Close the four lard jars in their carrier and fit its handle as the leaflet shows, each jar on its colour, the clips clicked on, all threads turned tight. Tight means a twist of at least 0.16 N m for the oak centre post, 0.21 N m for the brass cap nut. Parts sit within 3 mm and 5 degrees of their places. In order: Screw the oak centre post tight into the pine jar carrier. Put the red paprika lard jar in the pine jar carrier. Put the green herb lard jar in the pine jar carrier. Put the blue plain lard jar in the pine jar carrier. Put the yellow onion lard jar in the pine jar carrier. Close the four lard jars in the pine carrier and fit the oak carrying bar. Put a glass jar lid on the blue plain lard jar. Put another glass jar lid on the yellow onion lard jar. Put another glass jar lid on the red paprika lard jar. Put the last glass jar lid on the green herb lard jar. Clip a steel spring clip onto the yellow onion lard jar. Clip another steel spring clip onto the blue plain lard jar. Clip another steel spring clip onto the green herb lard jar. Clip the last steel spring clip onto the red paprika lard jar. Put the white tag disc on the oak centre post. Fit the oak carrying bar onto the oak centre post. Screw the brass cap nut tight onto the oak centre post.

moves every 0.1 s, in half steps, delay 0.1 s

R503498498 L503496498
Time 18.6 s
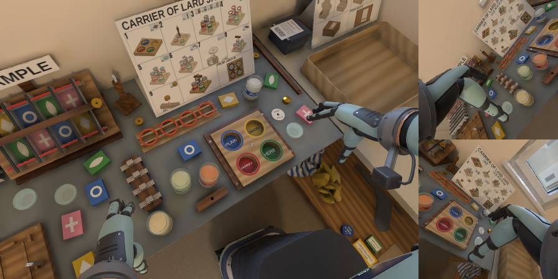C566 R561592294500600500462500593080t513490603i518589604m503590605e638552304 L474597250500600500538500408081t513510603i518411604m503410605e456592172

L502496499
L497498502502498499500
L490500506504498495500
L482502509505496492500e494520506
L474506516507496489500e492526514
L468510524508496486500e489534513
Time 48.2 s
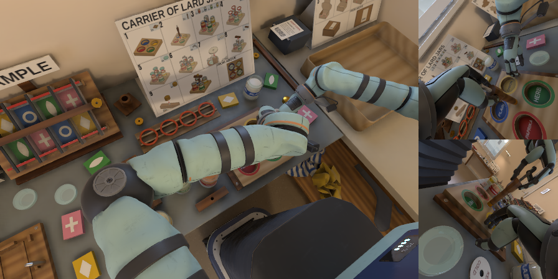C566 R563655336481598489416478450035t513515604i518563605m503563605e651605319 L540628317501600502493502400012t513477604i513443605m505462553e471576262

L497502499499590498500
L498500501502588499500t500491498i502510497
L498500501502588499500
L498500504500588500500
L499500503499588498500
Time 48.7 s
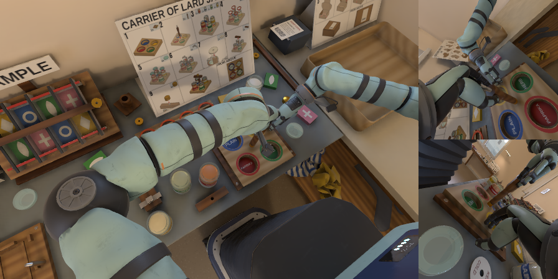C566 R563656336481598489416478450036t513515604i518563605m504564605e651605319 L540628317502600500421502439012t513477604i513443605m505462553e466570258

Rm500507503 L500500500499590498500
L500502500499590498500
L502502499500582500500
L502500499500566500500
L501500497498542501500
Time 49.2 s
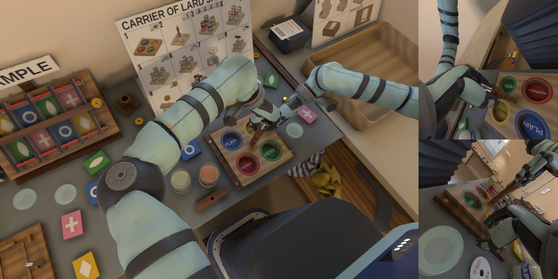C566 R563655336481598489416478450036t513515604i518563605m504564605e651605319 L541628318502600498402503517012t514477604i513443604m505462553e477577266

L499500498498518501500
hold
hold
L499498498500500500500
hold
Rm499507502
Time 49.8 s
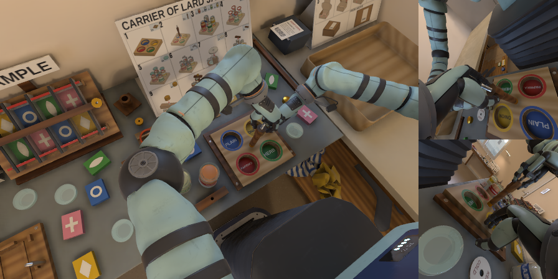C566 R563655336481598489416478450036t513515604i518563605m503564605e651605319 L541628318502600497407503536012t514477604i513443604m505462553e482577269

hold
L499498498
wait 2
Rm500506502
Lt498491498i501509498
L499500498503498501500t499496499i500504499
L499500498505492504500t500501500i500499500
L499500498505476504500
L499500498501454502500t500502500i500499500
L498498497500428500500t500502500i500498500
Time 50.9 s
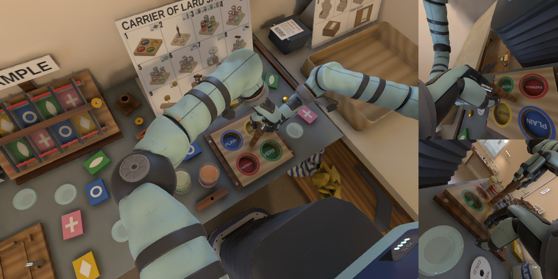C566 R563656336481598489416478450036t513515604i518563605m503564605e651605319 L541629318499600500402500522014t514479604i513442605m505462553e479577268

L497498495502410499500t500502500i500497500
L497496495502402499500i500499500
Ri499500500 L500496496500402500500t500503500m500501502
L501496494499404498500i500499500m500501506
L501496494501404497500m500500503
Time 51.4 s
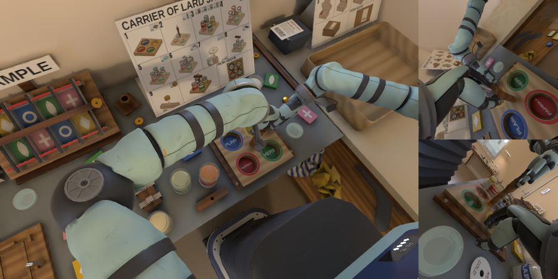C566 R563656336481598489416478450036t513515604i518563605m503564605e651605319 L541629318498600499421498439018t513482604i513440605m505463554e468569260

Ri500501500 L502496496502402499500m500500503
L502496499502398499500m500500503
L501496497503396501500
L501496497501396502500m500500503
L502496499501406502500
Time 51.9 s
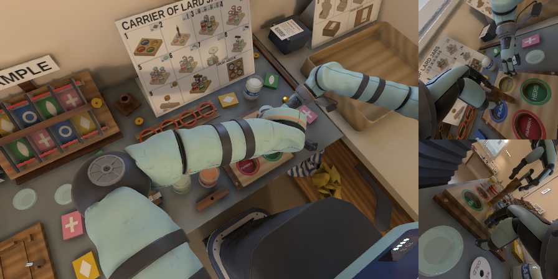C566 R563656336481598489416478450036t513515604i517564605m504564605e651605319 L541628317502600499505499400020t513483604i513439605m505463559e472569264

Ri500499500 L502498499500424504500e566478542
Rm500505502 L501498497500450504500
Rm500504503 L501496497500478504500
L501498497499494503500m500500499
R498508497
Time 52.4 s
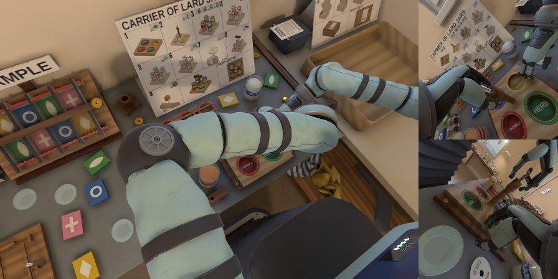C566 R563655336481598489416478450036t513515604i517564605m504564605e651605319 L541628317501600500552500415020t513483604i513438605m505463561e485565272

Rm499505502
R501506497 L500498500499502503500t499495500i499503501m500501502
L500498500499504506500
L502498499498504504500i500503500
L502498499499506503500t500496500i500505500
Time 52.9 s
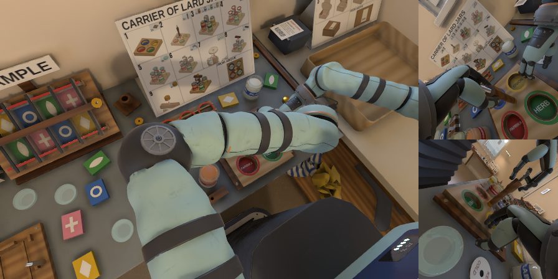C566 R563655336481598489416478450036t513515604i517563605m503564606e651605319 L541628317500600500551500414015t513480604i513440606m505464561e485565273

L499498498499506503500t500497499i500505499
L499498498498508501500t501493498i501508498m500500498
L502498499498522501500t501490497i502511497m500500497
R498506497m500504502 L502498499499542503500
L499498498501566502500m500500497
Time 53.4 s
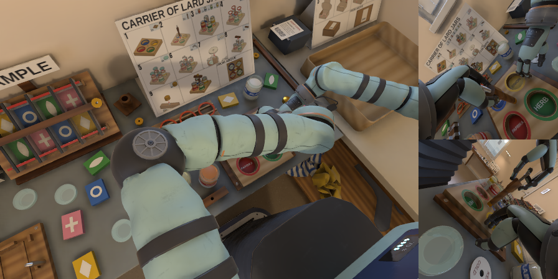C566 R563655336481598489416478450036t513515604i517563605m503564605e651605319 L541628317499600500539500408012t513478604i513443605m505463560e483566271

L499498498500588500500
L499498498500600500500t500494499i501506499m500500497
L501498497500602500500t499493499i500507499
L501498497500600500500t499492498i500508498m500500497
L501498497502598499500t500490498i501509498
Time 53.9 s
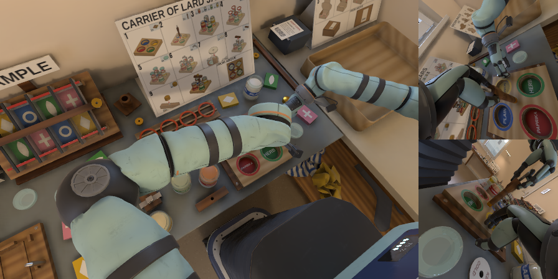C566 R563655335481598489416478450035t513515604i517563605m504563605e651605319 L541629317498600500455499411012t513478604i513443605m505463557e469569261

L499498498502594499500i502510498
L498496501502594499500m500500497
Rm499504501 L500496500502598499500t499490498
L499498498502600499500i501510497
L499498498500602500500
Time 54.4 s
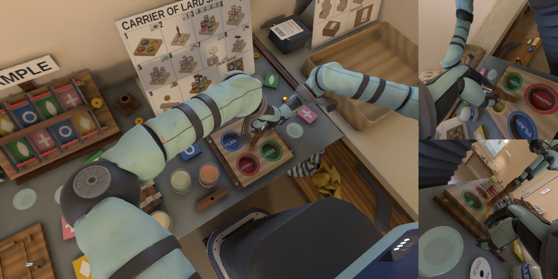C566 R563656335481598489416478450036t513515604i517563605m503564605e651605319 L541628317500600501402500482012t514478604i514443605m505463554e469570261

L499498498501604502500
L501498497501600502500
Ri501500500 L499498498501584502500
Rm500503502 L498498497501560502500
L498498497499532503500
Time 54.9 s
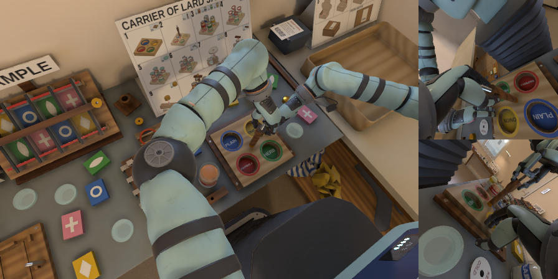C566 R563656336481598489416478450036t513515604i518564605m503565605e651605319 L541628317502600501423501564012t514478604i513443605m505463554e487575272

hold
Rm500502502 L498498497501502502500t498493498i501507498m500499499
Lt498494498
hold
Ri499500500
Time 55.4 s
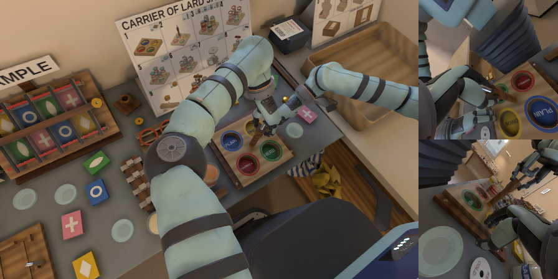C566 R563655335481598489416478450036t513515604i518564605m504564605e651605319 L541628317501600501429500570013t513478604i513443605m505462553e491575274

Lt499494499i501506499
L499496498500498500500t499497500i500503500
L499496498500492500500t500501500i500499500
L498496497500474500500e478516488
Rm500502501 L498498497500452500500t500502500i500498500
L496498498502430499500t500502500i500498500
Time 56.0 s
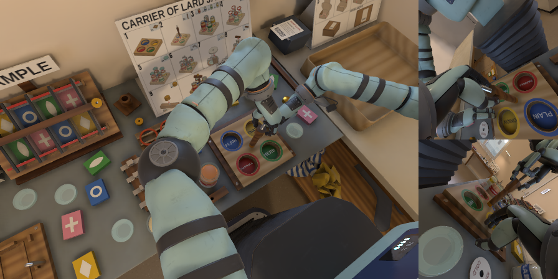C566 R563655336481598489416478450036t513515604i517564605m504564605e651605319 L541628317500600500419500559015t512480604i513442605m505462553e488576272

L497496499502408499500t501503500i500497500
L499496498500398500500i500498500
R501506497m499501502 L498496497501396497500i500499500
Ri501500500 L499498498501398497500
L501498497501400497500
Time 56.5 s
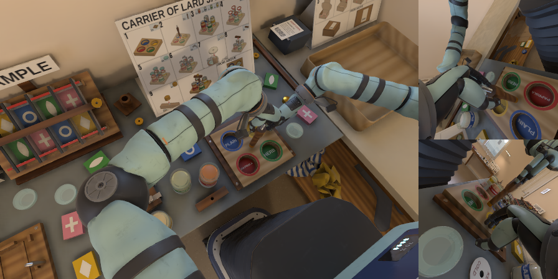C566 R563656335481598489416478450036t513515604i517564605m503564605e651605319 L541628317498600501404499473020t513483604i513439605m505462553e471576261

L502496496502402499500
L502496496502404499500
L501496497502402499500
Ri499500500m500501501 L502498499502396499500
L503496498502404499500
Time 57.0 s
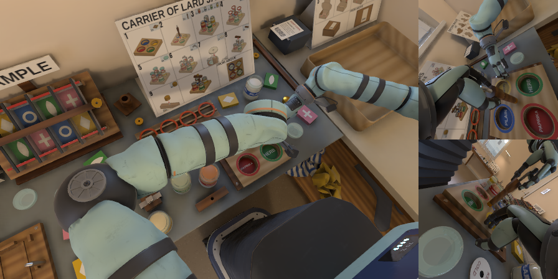C566 R563655335481598489416478450036t513515604i518563605m503564605e651605319 L541628317499600499466499406020t513483604i513439605m505462553e468570260

L503496498503422501500
Rm500501502 L502498499502448503500
L502498499502478503500
L503498498499494503500m500501501
hold
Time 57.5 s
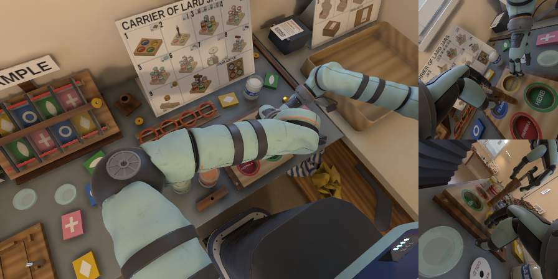C566 R563656335481598489416478450036t513515604i517563605m503564605e651605319 L541628318499600500516500401020t513483604i513439605m505462553e476571266

hold
L504498495t500495500i500504500m501501509
L505498492500502500500
Li500504500
L503500498501504502500t500501500i500501500m500500503
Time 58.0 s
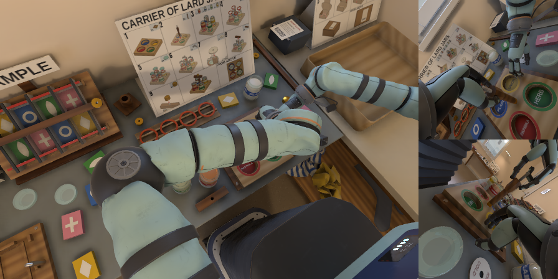C566 R563655335481598489416478450036t513515604i517563605m503563605e651605319 L541627317500600500516500401014t513479604i513441605m506464560e476571267

L502500499501506502500t500497499i500505499m500500501
L502500499498506501500t500493498i501509498m500500498
L503500498498506501500t500490498i501511497m500500497
L503500498500512500500t500492498
L503500498500532500500t500491498i501511497m500500497
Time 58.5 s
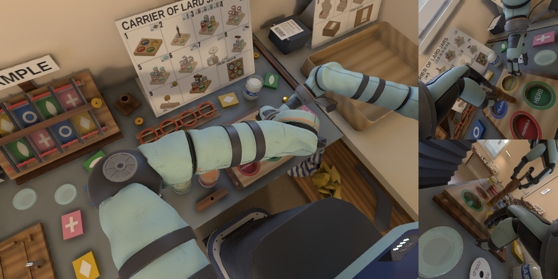C566 R563655335481598489416478450036t513515604i517563605m504563605e651605319 L541628317500600500511500401011t513477604i513442605m506464559e475572266

Rm500502501 L503498498499554503500
L503498498499578503500i502510498m500500497
L502500496500596500500
L501500497500600500500
Rm499502502 L502498499500598500500
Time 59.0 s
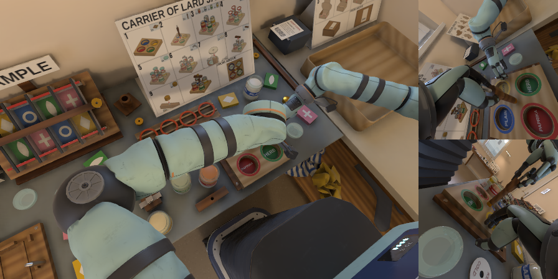C566 R563656335481598489416478450036t513515604i517563605m504564605e651605319 L541628317499600499446499416012t513477604i513443605m505463557e467571260

Ri501500500 L502498499503596501500m500500497
L500498500503598501500
L500498500502600499500
L502500499500602500500
L502500499501604502500
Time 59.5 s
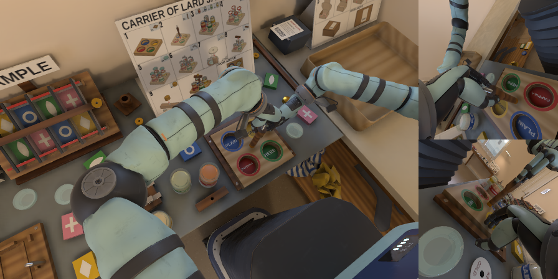C566 R563656335481598489416478450036t513515604i518563605m503564605e651605319 L541628317500600500400500493012t514478604i513443605m505463554e470573262

Ri499500500 L499500498501604502500m500499499
L499498498501590502500
L499498498501570502500
L499500498501542502500
L499500498499518503500
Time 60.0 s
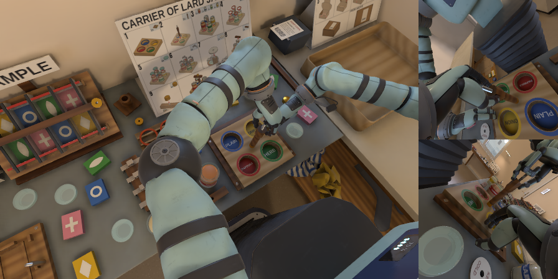C566 R563656335481598489416478450036t513515604i517564605m503564605e651605319 L541628317502600500426501567012t515478604i514444605m505462553e489575273

hold
hold
L496498498501496502500t498492498i500507498
L498498497501488502500t499497499i500503499
L499498498501468502500t500501500i501500500
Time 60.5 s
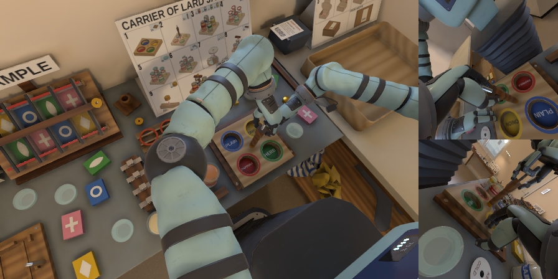C566 R563656335481598489416478450036t513515604i517564605m503564605e651605319 L541628317501600500427501568013t514478604i513443605m505462553e491575274

L499498498501446502500t501501500i501499500
Rm500501502 L496498498500424500500t501501500i500498500e434502465
L496498498502406499500t501502500i500497500
L498498497502400499500t501503500i500497500
L498498497501398497500t500502500
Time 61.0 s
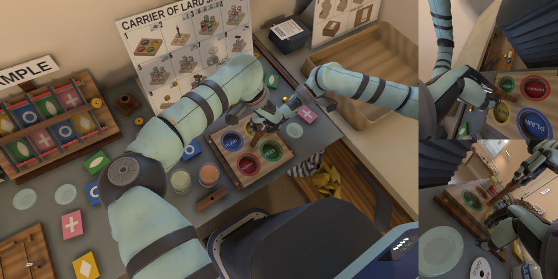C566 R563655335481597489416478450036t513515604i517564605m504564605e651605319 L541628317499600501400499508017t515481604i514441605m505462553e476575266

L498498497501402497500
Rm499501502 L500498496500406500500
L501498494500408500500
L503498493502408499500
L504498495502404499500
